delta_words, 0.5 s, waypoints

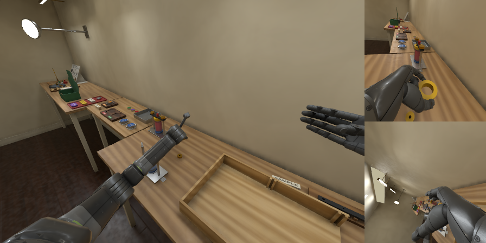R 307 142 269, -94 -15 32, 30 11 95, 96, tips 15 -12 123, 21 106 124, 4 106 125, -13 107 122, -28 104 102. L -5 477 685, 47 71 52, 74 0 -67, 34, tips 15 -13 124, 14 -79 125, 6 -45 63, -10 -42 57, -21 -41 52. Base. Head 27 29. Camera 597, 0 49 87, 100 0 0

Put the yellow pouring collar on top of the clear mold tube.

R right 0 tipaway 0 L left 67 up 70 near 65 tipaway 0 close 15t501482497i502517497m500500500r500498499l500499499 B500500500
